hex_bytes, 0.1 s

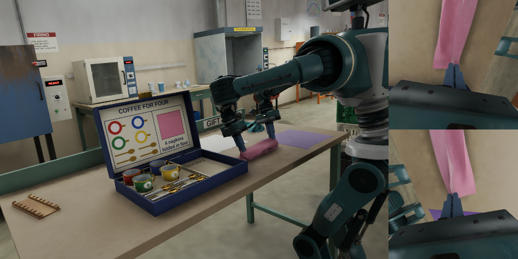R 337 395 1306, 9 94 -34, -61 32 73, 2. L 171 394 1166, 32 94 -15, 62 -32 -72, 2. Base. Camera 449, -2 24 97, 100 10 0

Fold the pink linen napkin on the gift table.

7F88458227B57FD7F8FFF7FF7BD82383F7FC807FC0800800800
